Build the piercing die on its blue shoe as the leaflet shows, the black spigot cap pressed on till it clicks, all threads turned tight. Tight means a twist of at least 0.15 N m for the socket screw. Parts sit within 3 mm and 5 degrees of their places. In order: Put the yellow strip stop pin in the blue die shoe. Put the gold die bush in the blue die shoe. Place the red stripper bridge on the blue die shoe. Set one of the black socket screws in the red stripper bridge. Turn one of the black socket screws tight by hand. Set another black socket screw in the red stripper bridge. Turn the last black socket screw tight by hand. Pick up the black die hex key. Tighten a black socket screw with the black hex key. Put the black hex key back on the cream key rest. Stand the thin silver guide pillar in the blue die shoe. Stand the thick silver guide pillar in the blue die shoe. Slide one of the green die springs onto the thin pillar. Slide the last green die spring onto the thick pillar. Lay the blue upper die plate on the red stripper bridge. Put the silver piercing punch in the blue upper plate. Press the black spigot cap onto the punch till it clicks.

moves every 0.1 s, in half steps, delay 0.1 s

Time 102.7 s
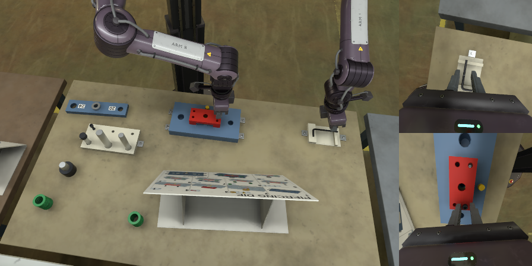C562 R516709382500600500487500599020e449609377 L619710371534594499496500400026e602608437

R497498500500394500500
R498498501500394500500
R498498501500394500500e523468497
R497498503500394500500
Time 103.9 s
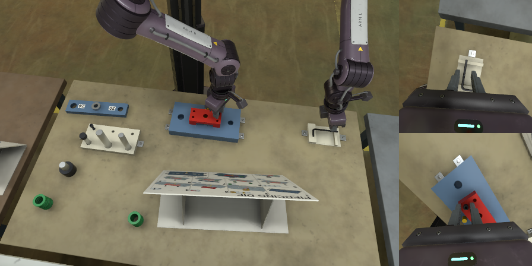C562 R516709382500600500447500415020e458592374 L619710371534594499496500400026e603608437

R497500503500394500500e501504502
R496498501500394500500e497506500
R496498501500396500500e500502500
R498498501500394500500e500500500
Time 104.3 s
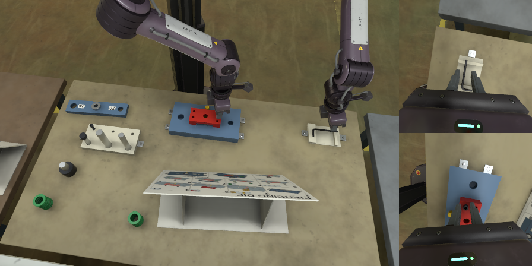C562 R515709382500600500525500403020e458592375 L619710371534594499496500400026e602608437

R498498501500394500500e501504502
R497500503500394500500
R498500501500402500500
R498498501500438500500
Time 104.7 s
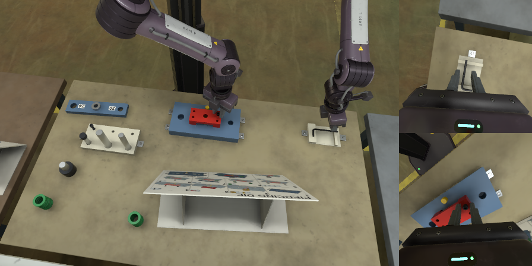C562 R515709382500600500587500451020e459591375 L619710371534594499496500400026e602608437

R497498503
hold
R496500501500500500480
hold
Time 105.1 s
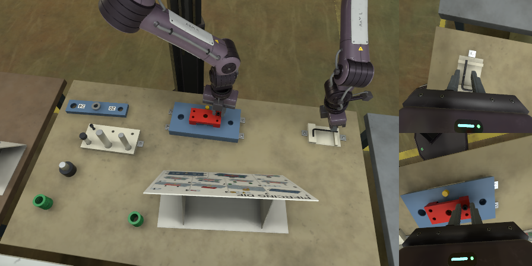C562 R516709382500600500597500477020e461588375 L619710371534594499496500400026e602608437

hold
hold
hold
hold
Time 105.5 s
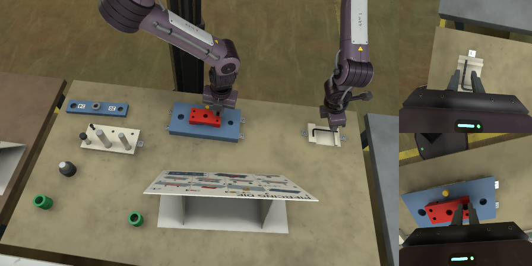C562 R515709382500600500597500477012e461588375 L619710371534594499496500400026e602608437

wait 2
R498498501500546500500
R498498501500592500500
R498498501500606500500
R498498501500606500500
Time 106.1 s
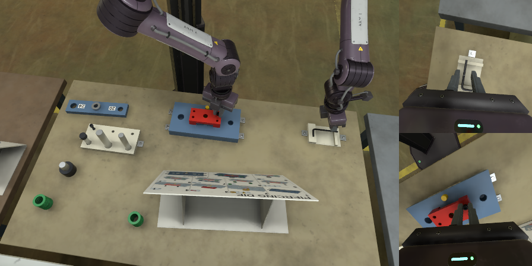C562 R515709382500600500584500446011e458592375 L619710371534594499496500400026e602608437

R498498501499606498500
R497498503499606498500
R497498503499606498500
R498498504499606498500
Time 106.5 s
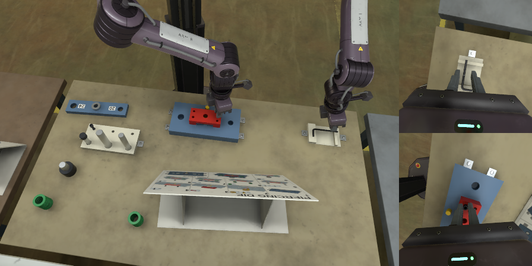C562 R515709382499600500518500402011e453600375 L619710371534594499496500400026e602608437

R498498504500606500500
R498498504502606499500
R498498504500604497500
R498498504499606498500
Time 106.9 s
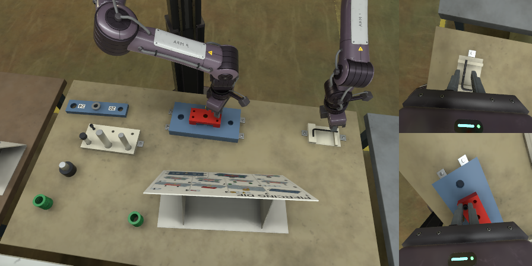C562 R515709382500600500441500419011e449607376 L619710371534594499496500400026e602608437

R498498504500606500500
R498498504500606500500
R498498504500606500500
R498498504502606499500e500512503
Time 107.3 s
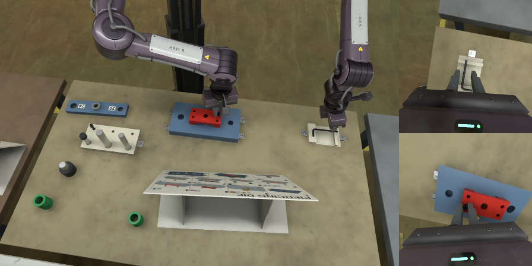C562 R515709382500600500401500488011e446614379 L619710371534594499496500400026e602608437

R498498504502606499500e503502500
R498498504500606500500e504496499
R498498504500606500500e504498499
R498498504500604500500e504498499
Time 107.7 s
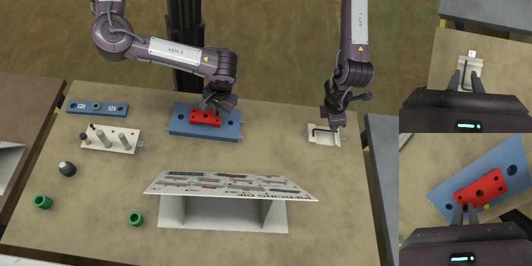C562 R515709382500600500423500564011e446616379 L619710371534594499496500400026e602608437

R498498504500606500500e501504502
R498498504499606498500e503500500
R498498504499606498500e504496499
R498498504500606500500e504502502
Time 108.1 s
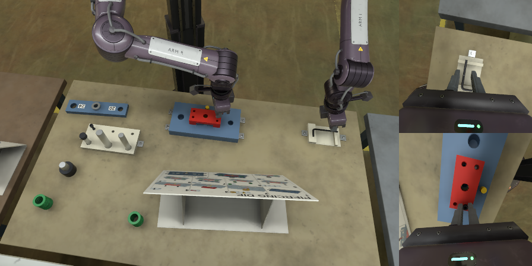C562 R515709382500600500493500600011e446616379 L619710371534594499496500400026e603608438

R498498504500606500500e504502502
R498498504500598500510e503502500
R498498504500560500509
R497498503500520500500
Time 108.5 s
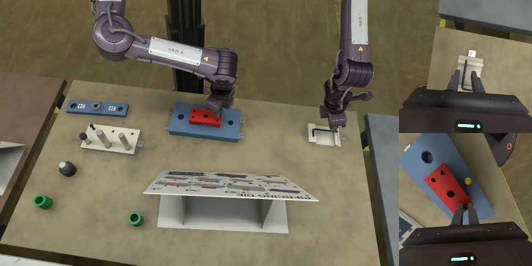C562 R515709382500600500566500575011e446616379 L619710371534594499496500400026e602608437

hold
hold
hold
hold
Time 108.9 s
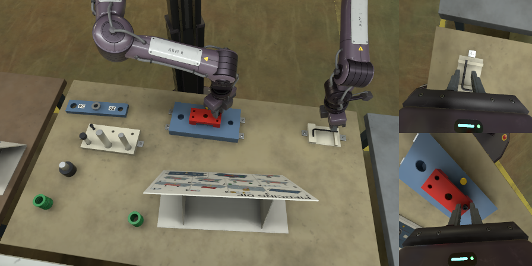C562 R515709382499600500572501569020e446617379 L619710371534594499496500400026e603608438

hold
hold
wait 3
R497500500502456499500
R497500500502410499500
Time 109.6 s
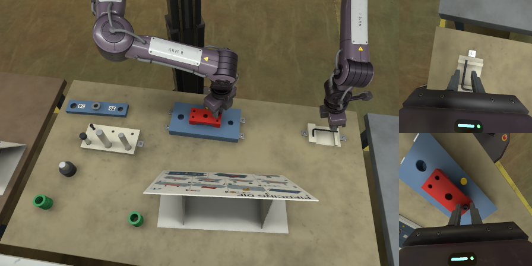C562 R515709382499600500569500572020e446617379 L619710371534594499496500400026e602608437

R498498501499396498500e514468489
R498498504500394500500
R498498501500394500500
R497498500500394500500
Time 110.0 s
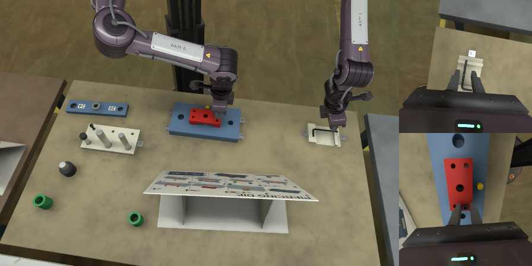C562 R515709382500600500496500600020e448611377 L619710371534594499496500400026e602608437

R497498500500394500500e518466490
R497498503500394500500
R497498503500394500500
R498498501500394500500
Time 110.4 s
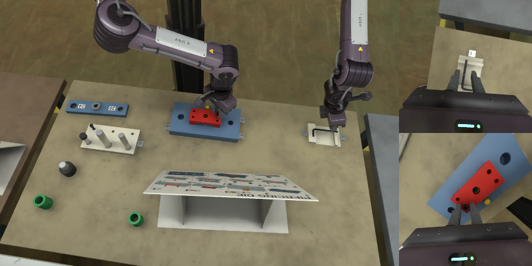C562 R515709382500600500425500566020e451604375 L619710371534594499496500400026e602608437

R498498501502394499500e523464497
R497498503502394499500
R496498501499396498500
R498498501499394498500
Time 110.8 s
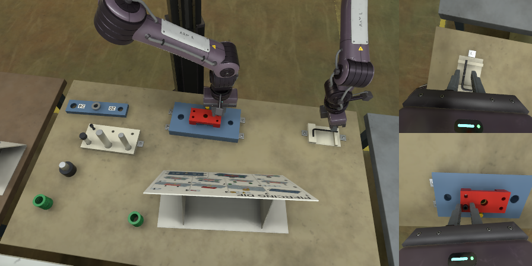C562 R515709382500600500400500491020e455596374 L619710371534594499496500400026e602608437

R498498501500394500500e517484502
R498498501500394500500e504500502
R496498501500394500500e500504500
R496500501500394500500e503500500
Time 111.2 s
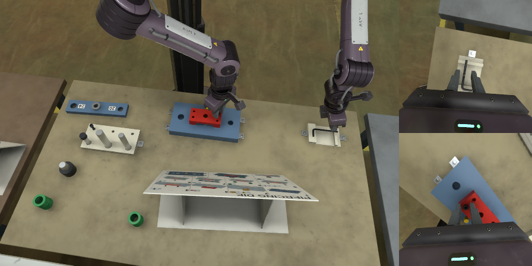C562 R516709382500600500438500421020e458592375 L619710371534594499496500400026e602608437

R497500503500394500500e504504502
R498496501500394500500e504502502
R498498501500394500500e503498500
R498500501500394500500e503498500
